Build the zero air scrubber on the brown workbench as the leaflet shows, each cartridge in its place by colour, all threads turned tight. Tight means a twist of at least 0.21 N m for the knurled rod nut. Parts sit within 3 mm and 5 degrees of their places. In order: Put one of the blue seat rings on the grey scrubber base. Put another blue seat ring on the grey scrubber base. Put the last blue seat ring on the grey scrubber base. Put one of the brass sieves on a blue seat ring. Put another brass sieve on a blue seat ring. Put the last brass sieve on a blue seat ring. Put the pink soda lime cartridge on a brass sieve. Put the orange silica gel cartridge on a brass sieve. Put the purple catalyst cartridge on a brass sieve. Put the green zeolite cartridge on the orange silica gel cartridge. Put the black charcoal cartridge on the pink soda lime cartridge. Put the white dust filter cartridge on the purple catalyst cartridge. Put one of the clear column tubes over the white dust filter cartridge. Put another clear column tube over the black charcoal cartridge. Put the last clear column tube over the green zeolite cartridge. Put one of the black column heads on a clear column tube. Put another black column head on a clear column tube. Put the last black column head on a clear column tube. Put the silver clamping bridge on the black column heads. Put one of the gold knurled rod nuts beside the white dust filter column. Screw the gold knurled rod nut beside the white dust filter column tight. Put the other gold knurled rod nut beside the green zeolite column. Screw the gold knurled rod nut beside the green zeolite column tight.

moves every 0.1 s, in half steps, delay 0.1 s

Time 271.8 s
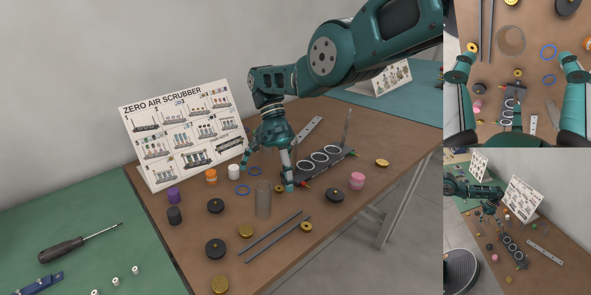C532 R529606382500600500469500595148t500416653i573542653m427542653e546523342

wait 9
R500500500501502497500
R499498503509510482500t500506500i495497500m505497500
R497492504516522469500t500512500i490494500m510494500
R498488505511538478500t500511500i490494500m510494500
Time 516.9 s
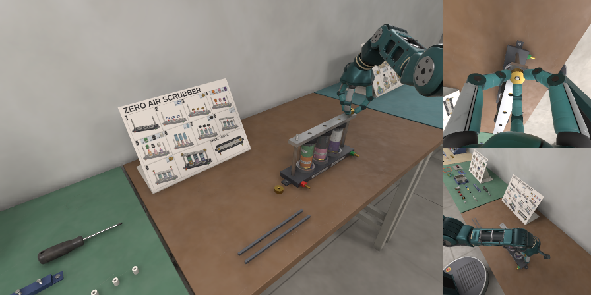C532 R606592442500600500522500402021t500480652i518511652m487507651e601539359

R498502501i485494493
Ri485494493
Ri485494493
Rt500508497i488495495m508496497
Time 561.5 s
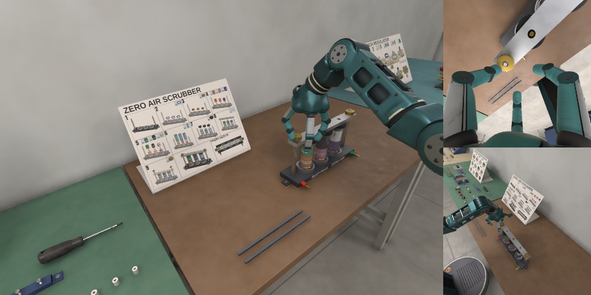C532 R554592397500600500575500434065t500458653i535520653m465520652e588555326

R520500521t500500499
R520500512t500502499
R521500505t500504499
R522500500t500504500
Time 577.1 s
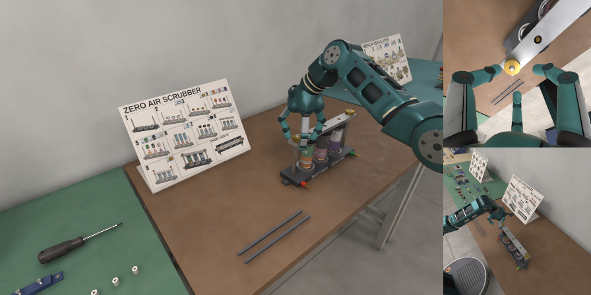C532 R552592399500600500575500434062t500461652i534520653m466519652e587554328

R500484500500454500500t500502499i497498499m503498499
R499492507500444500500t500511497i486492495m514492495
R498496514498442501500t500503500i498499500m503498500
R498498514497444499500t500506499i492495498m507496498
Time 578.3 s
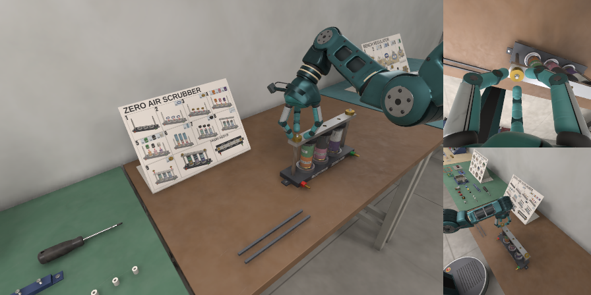C532 R551591405500600500590500543035t500474652i522513653m478513652e584545349

hold
R500500500
hold
Rt500502500i497498500m502499500
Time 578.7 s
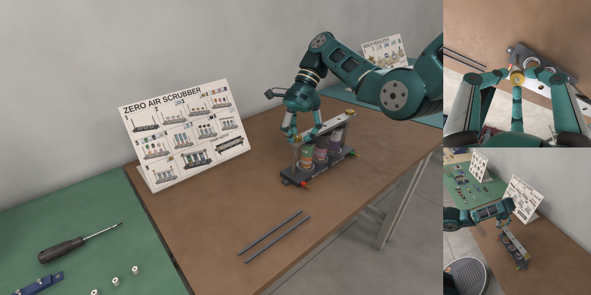C532 R551593405500600500583500556035t500474652i522513653m478513652e583543351

Rt500504500i495497500m504498500
Rt500504500
Rt500504500i500500499m504498500
Rt500504500m504498500
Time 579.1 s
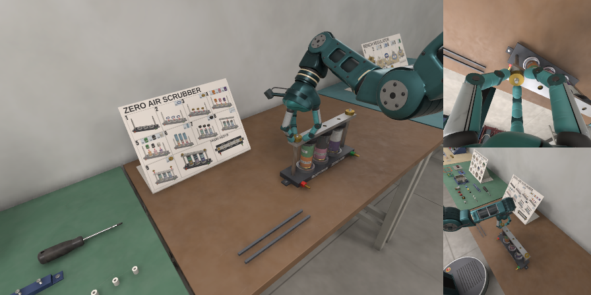C532 R551593405500600500583500556029t500477652i520512653m481511652e583543351

Rt500504500m504497500
Rt500504498i493496497m506497497
Rt500512494i483490492m515491491
R500502500500504500500
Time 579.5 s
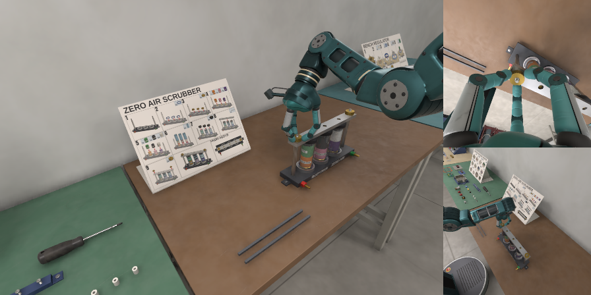C532 R551593405500600500583500556025t500480653i519511652m483510653e583543351

R500500500500528500500t500512494i486492493m515491491
R500498500500556500500t500515493i484490491m518489489
R500500500502568499500t500517491i481489489m521487487
R500500500502568499500t500518491i480488489m521487486
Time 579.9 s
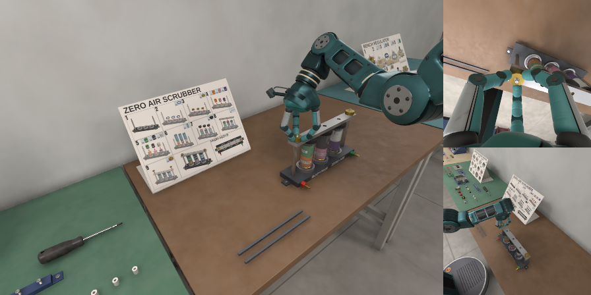C532 R551593405500600499593500537021t500481652i516509651m484509652e584546348

R500498500500568500500i480488488m522487485
R500498500500568500500t500519490m522486485
R500500500502568499500i479487487m523486485
R500498500503568501500t500520489m523485484
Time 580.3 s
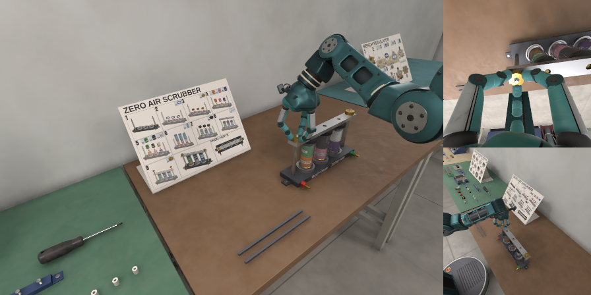C532 R551593405500600499598500479020t500481652i516509651m484509651e586551338

R500498500501568502500i478487486m524485484
R500500500500568500500t500522488i477486484m525484482
R501498502500568500500t500524486i474484482m528482479
R501498502500564500500i473484481m528482478
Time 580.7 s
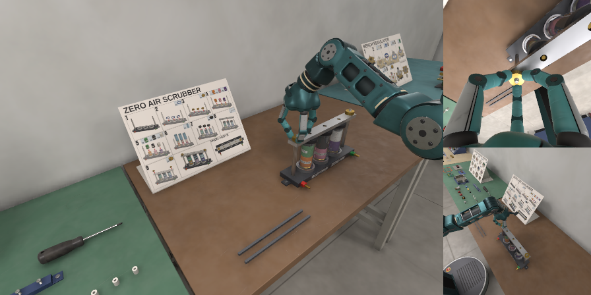C532 R551594404500600500579500438020t500481651i516509651m484509651e586553333

R499498503502540499500m528482479
R499498503502514499500i474484481m528481478
Ri474484481m528481478
Ri474484481m528481478
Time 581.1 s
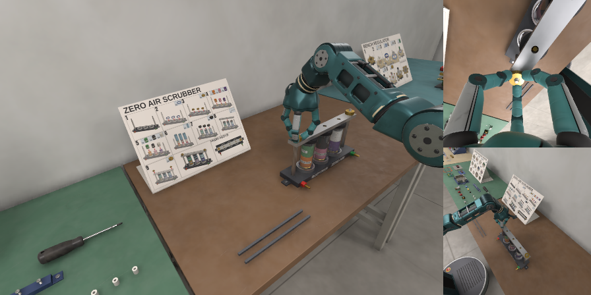C532 R551594404500600500557500418020t500481651i516509650m485509651e585553331

Rt500519490i480487487m522485485
Rt500507497i493495496m508495496
Rt500499500i501500500m499500500
Rt500499500
Rt500498500i501501500m499500500
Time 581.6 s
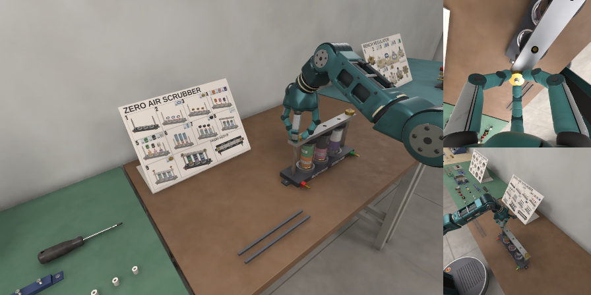C532 R551593405500600501556501417024t500480652i517510651m482510652e585553331

R500500500t500498500i501501500m499500500
Rt500497500i502501500m499501499
Rt500498500
hold
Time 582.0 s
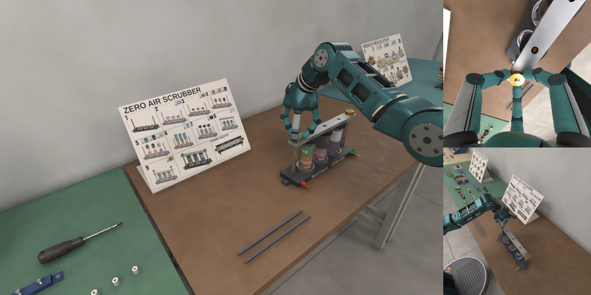C532 R551593405500600501556501417029t500477652i519511651m480511652e585553331

hold
R500500500500496500500
R500500500500472500500t500499500i502501500m498501500
R500500500499446498500t500498501i502501501m497501501
R500500500500434500500i502501501
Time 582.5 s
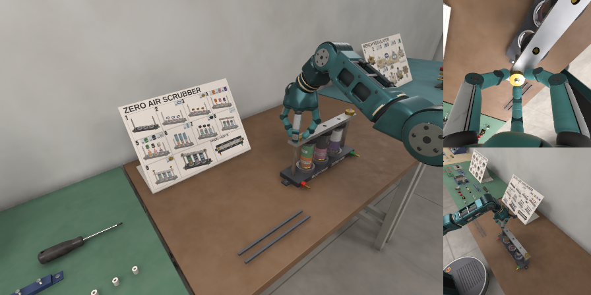C532 R551593405500600500564500423030t500476652i520511651m480512651e585553332

R500500500498432501500i502501501
R500500500498432501500t500499500
R501500502500432500500
R501500502500432500500
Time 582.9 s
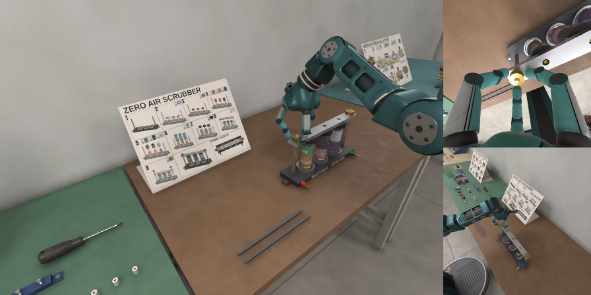C532 R551593405500600500593500464035t500474653i522513652m478513652e586551337

R500500500500432500500
R500500500498432501500
R500500500498432501500
R500500500500432500500
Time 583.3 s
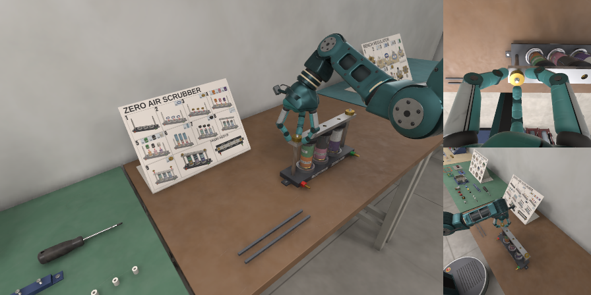C532 R551593405500600500598500522035t500474653i522513652m478513652e584547347

R500500500500438500500
R498498501500462500500
R498498501500486500500
hold
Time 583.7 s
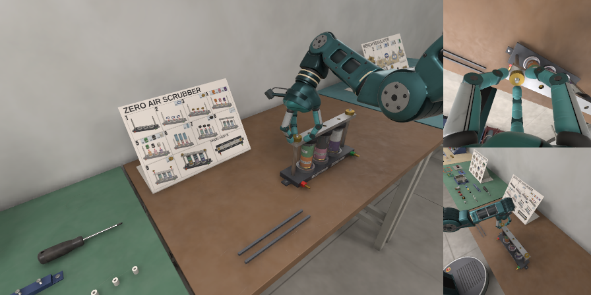C532 R551593405500600501584500555035t500474653i522513652m478513652e583544351

hold
Rt500503500i498499500m502499500
Rt500505500i496498500m504498500
Rt500505500
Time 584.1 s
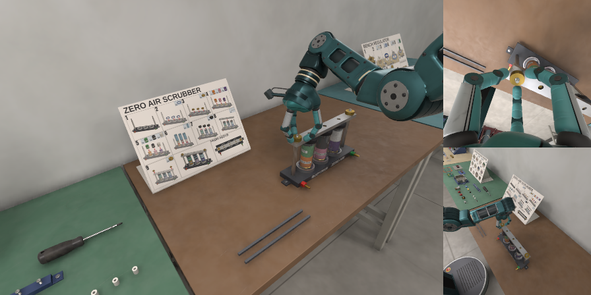C532 R551593405500600500583500556033t500475653i521512652m479512652e583544351

Rt500505500i496498500m504498500
Rt500505500i496498500m504498500
Rt500501500i496498500m502499500
Rt500505497i494497497m506496497
Rt500515492i482490489m519489489
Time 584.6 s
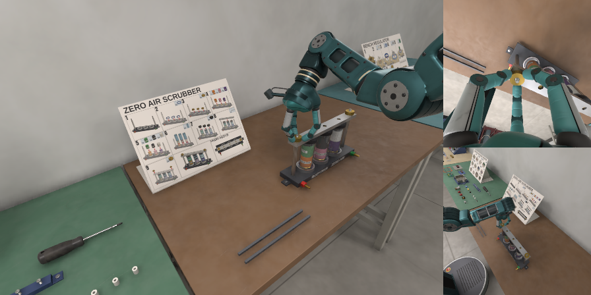C532 R551593405500600500583500556024t500480653i518510653m482510653e583544351

Rt500524487i473484481m528484481
Rt500519491i478487486m523487486
R500498500500506500500i479488487
R500500500500530500500t500520490i478487486m523487485
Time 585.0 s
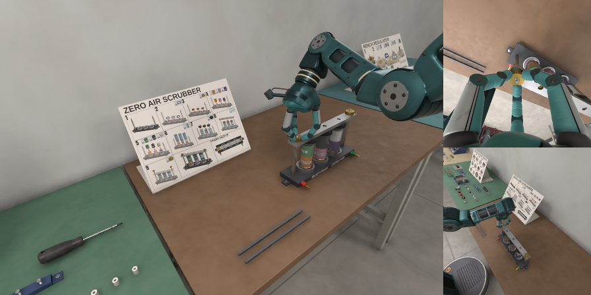C532 R551593405500600500583500555021t500481652i516509651m484509652e583544351

R500500500500554500500t500521489i476486484m524486484
R500498500500566500500t500523487i473484481m527484481
R500500500500570500500t500525485i471483478m530482478
R501500502500570500500i469482478m529483479
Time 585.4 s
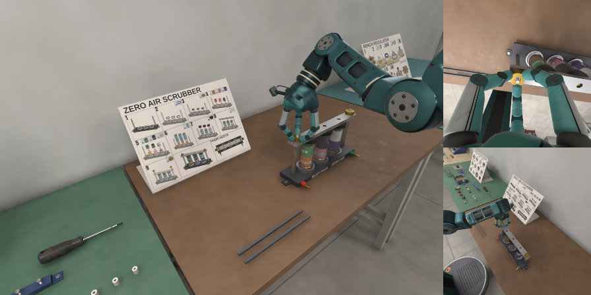C532 R551593404500600500598500518020t500482652i517510652m485509651e584547346

R504498503502570499500i469482478m528484480
R504498503502570499500t500523487
R504498503500570500500
R505500502500570500500
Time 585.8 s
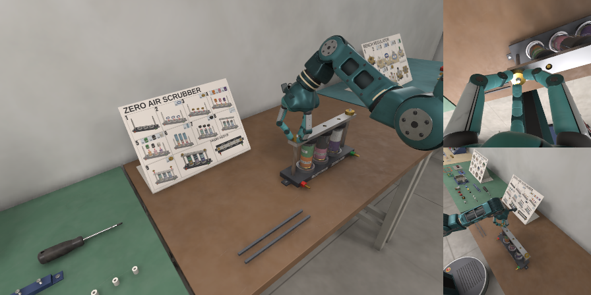C532 R550593404500600500595500468020t500483651i518510652m485508651e586551338

R504500500500572500500i468481476m529484479
R503500496500572500500i471483478m531482478
R498500496502566499500
R496500502502542499500t500527485i474485481
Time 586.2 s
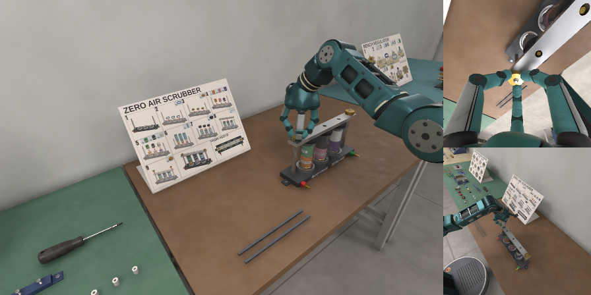C532 R551593404499600499566500425020t500480652i514508651m484509652e585553333

R499502503
Ri470482478m528484479
hold
Rt500519490i476486485m522487486
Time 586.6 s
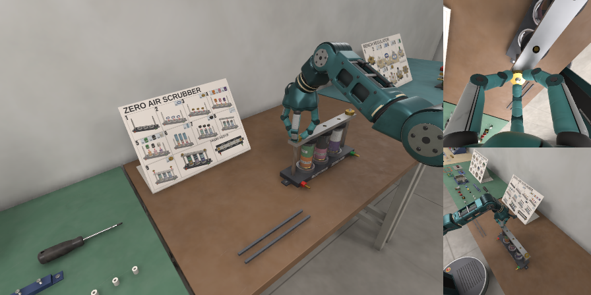C532 R550593405499600500557500418020t500482652i517510651m485509651e585553331

Rt500507497i491495496m508495496
Rt500499500i500500501m499500500
Rt500499500i501500500
Rt500499500i501501500m499501500
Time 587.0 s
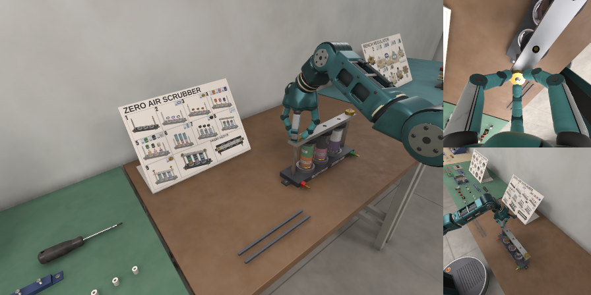C532 R550593405499600500557501418023t500480652i518510652m483510652e585553331

Rt500499499i502501499m499501499
Rt500495500i504502500m497502500
Rt500494499m496503500
Rt500496500m496503501
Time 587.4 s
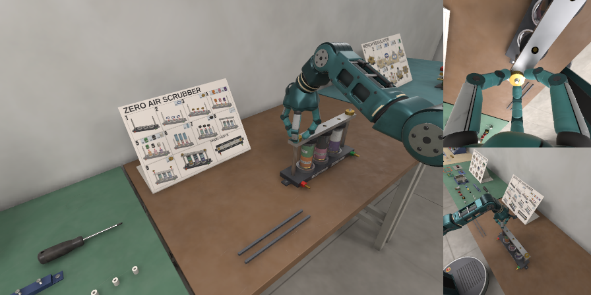C532 R551593405500600500556500417030t500476652i521512652m480511652e585553331

hold
R500500500500496500500
R500500500500472500500
R500500500500446500500
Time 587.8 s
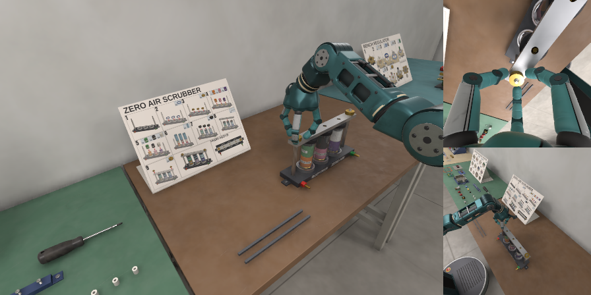C532 R551593405500600500560500420036t500474652i522513652m477513652e585553331

R500498500500434500500
R498498501500432500500i501501501
R501500502500432500500
R501500502500430500500
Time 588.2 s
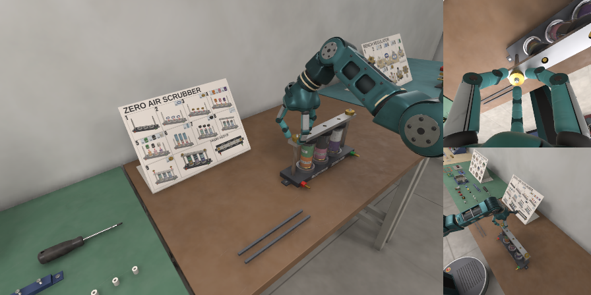C532 R551593405500600500591500458036t500474652i523513652m477513652e586552335

R500500500500432500500
R498500501500432500500
R500500500498432501500
R501500502498432501500
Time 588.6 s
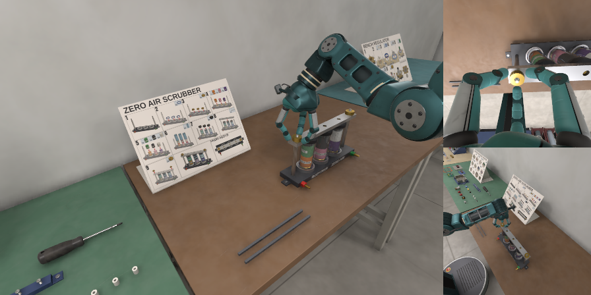C532 R551593405500600501600500509036t500474652i523513653m477513652e585549342

R501500502500434500500
R498500501500438500500
R497500499499460498500
hold
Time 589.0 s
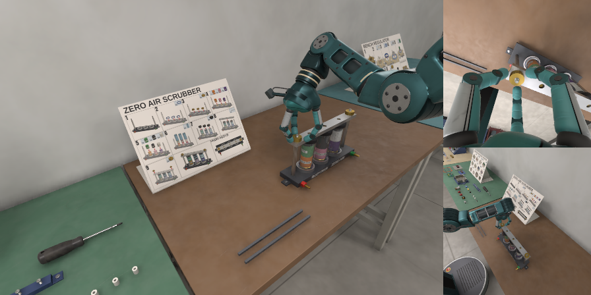C532 R551593405500600500583500555036t500474652i523513653m477513652e583544351

hold
hold
Rt500504500i495497500m504498500
hold
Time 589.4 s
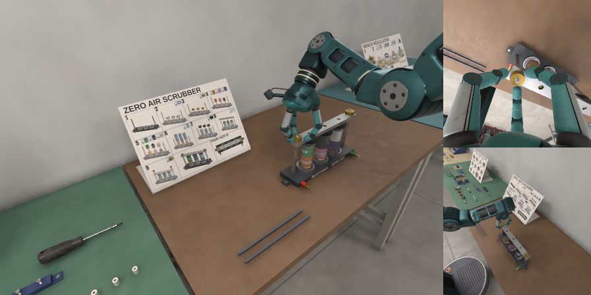C532 R551593405500600500583500556036t500474652i523513653m477513652e583544351

Rt500504501i495497500m504498500
Rt500504500i500500499m504497500
Rt500505500i500500499m504498500
Rt500501500m505497500
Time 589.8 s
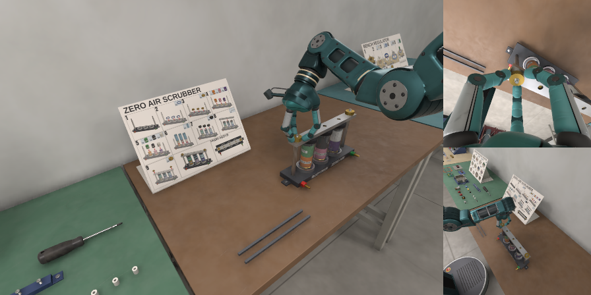C532 R551593405500600500583500555028t500479653i521512653m482511653e583543351

R502500499t500508496i486492494m510494494
Rt500515492i478488489m518490489
R499500503501516502500t500512494i485491493m513492492
R499498503500542500500t500514493i483490491m516491491
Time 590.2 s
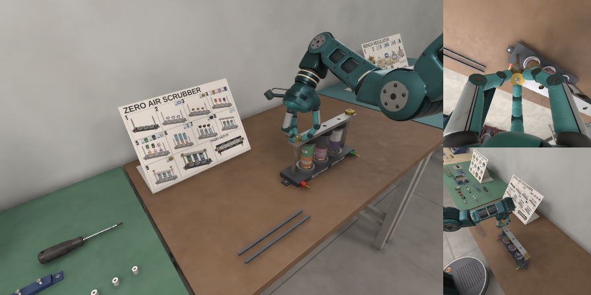C532 R551594404500600500584500554021t500481652i517510651m485509651e583544351

R501498502500560500500t500516492i480488489m519489488
R503500501500568500500t500519490i478487486m523487485
R501500497500570500500t500521489i476486484m527484481
R499498498501568502500t500524487i474485482m528483479
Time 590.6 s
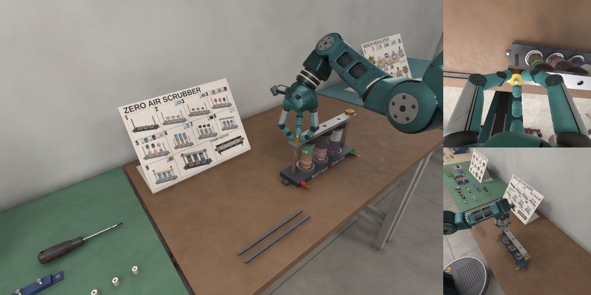C532 R551593405500600499599500512020t500480652i515509651m484509651e585547346

R497498499503568501500t500526485i474484481m528483478
R498500501502568499500i473484481m528483479
R502500504502570499500t500524486i470482479m526483480
R505500504500570500500t500522487i469481478m526484481
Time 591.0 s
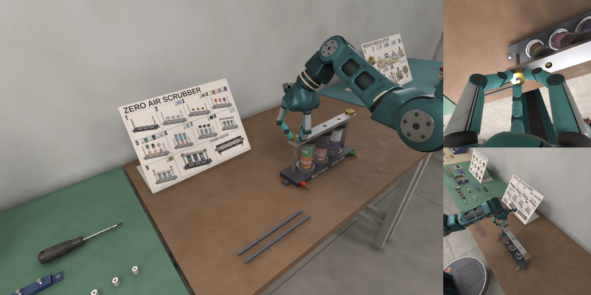C532 R550593404500600500593500463020t500483651i518510652m485508650e586551338

R504500500500554500500i470482478m528482480
R502500495500526500500t500521488i472483480m530481479
Ri473484481m531481478
R498502501t500524487m529482479
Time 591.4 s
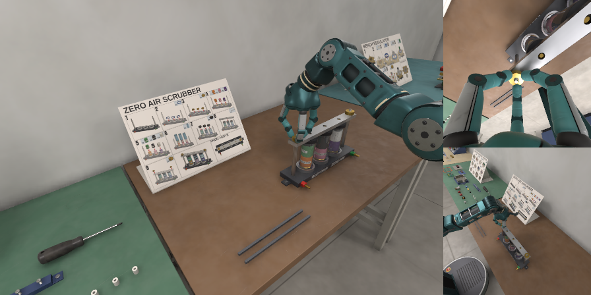C532 R551593405499600500578501437020t500481651i515509651m484509651e586553333

Rm528482479
R498500501500502500500t500513494i486492492m515490491
Rt500499500i499500500m501500500
R498502501i501500500m499500500
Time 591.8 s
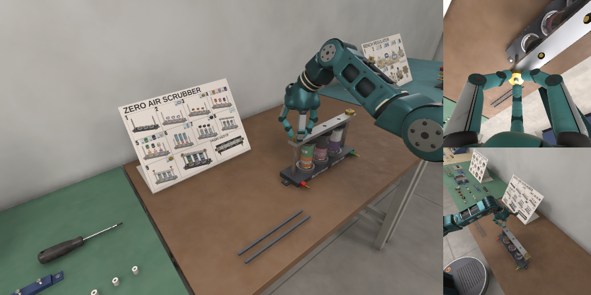C532 R551593405499600500577501437021t500480652i515509651m484509651e586553333

Rt500499500i501501500m499500500
Rt500499500i501501500m499501500
Rt500498500i502501500
Rt500494500i506504500m495503500
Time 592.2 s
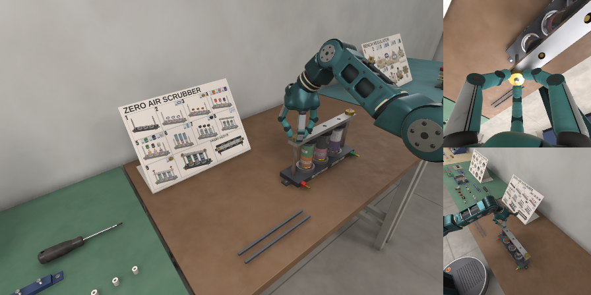C532 R551593405500600500577500436027t500478652i518510652m481511652e586553333

Ri507504500m493504500
Ri505503501m495503501
hold
Rt500499501
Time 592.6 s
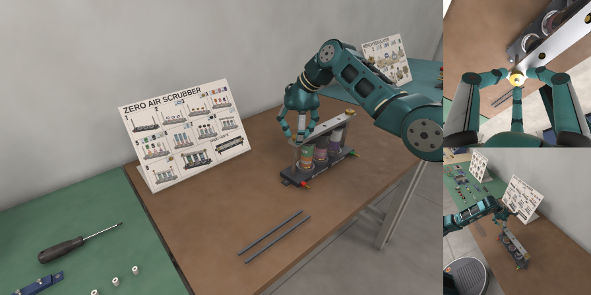C532 R551593405500600500577500436040t500472653i524514652m475514653e586553333

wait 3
R500486500
R500472500
R500468500
R503472496
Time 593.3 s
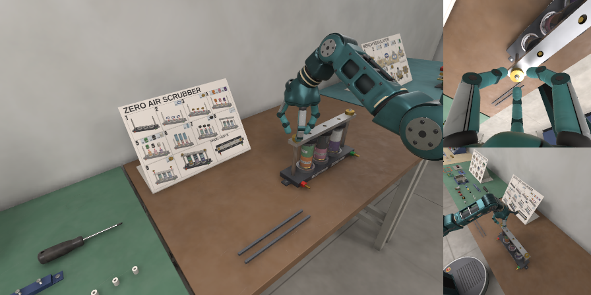C532 R551589405500600500577501436040t500472653i524514652m475514653e585552334

R505470488
R510470479
R510474477
R512476476
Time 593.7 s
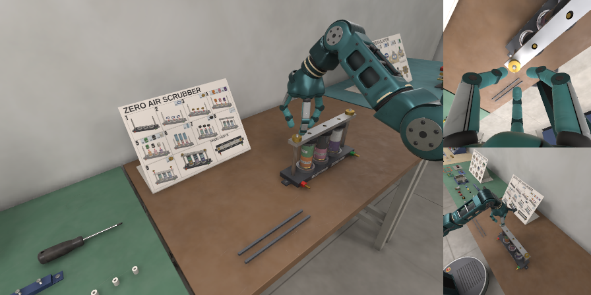C532 R552583402500600500577501436040t500472653i524514652m475514653e586552334

R515470468
R518462457
R517464460
R512474471
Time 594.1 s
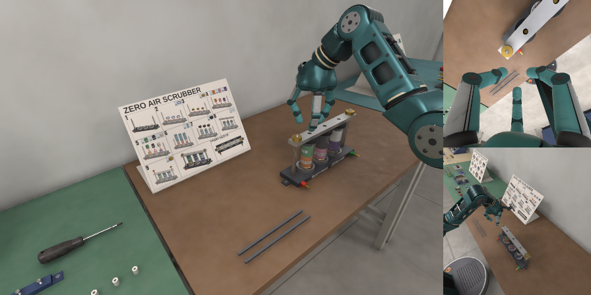C532 R556576394499600501577501436040t500472653i524514652m475514653e587554330

R506488486
R503496496
R500500500
hold
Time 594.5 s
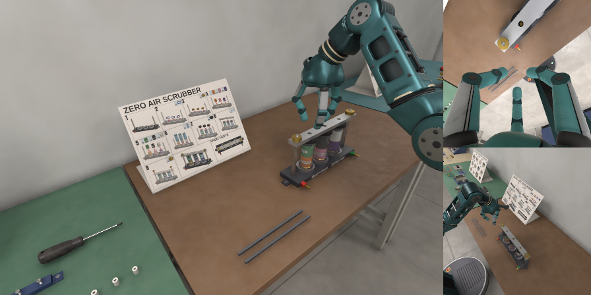C532 R557573391500600500577500436040t500472653i524514652m475514653e588554329

hold
hold
hold
hold
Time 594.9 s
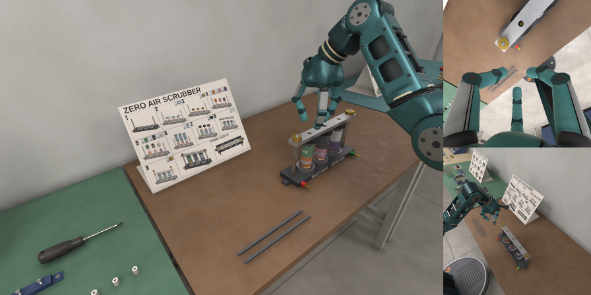C532 R557573391500600500577500436040t500472653i524514652m475514653e588554329

hold
hold
hold
hold
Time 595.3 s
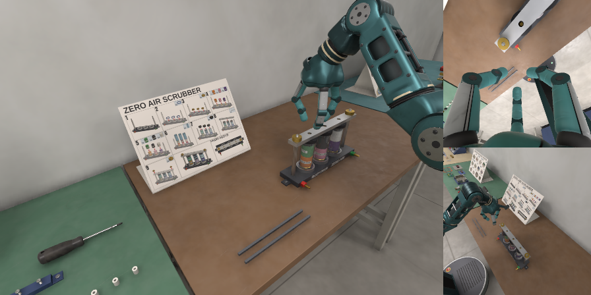C532 R557573391500600500577500436040t500472653i524514652m475514653e588554329

hold
hold
hold
hold
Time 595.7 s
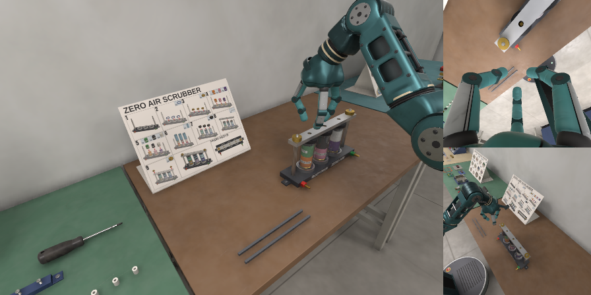C532 R557573391500600500577500436040t500472653i524514652m475514653e588554329

done
